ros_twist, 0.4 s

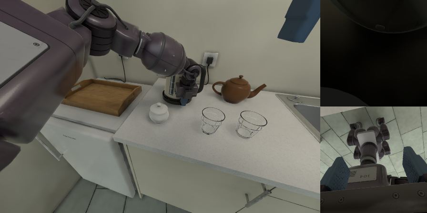R 442 -128 373, 0 0 -100, 0 -100 0, 94. L 744 57 45, 9 5 -99, 39 -92 -1, 0. Camera 242 26 382, 76 24 -60, 29 -96 0

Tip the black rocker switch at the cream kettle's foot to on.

right_twist: {linear: {x: 0.000, y: 0.000, z: 0.000}, angular: {x: 0.00, y: 0.00, z: 0.00}}
right_gripper: {position: 0.094}
left_twist: {linear: {x: -0.042, y: -0.017, z: 0.156}, angular: {x: -0.01, y: -0.01, z: 0.00}}
left_gripper: {position: 0.040}
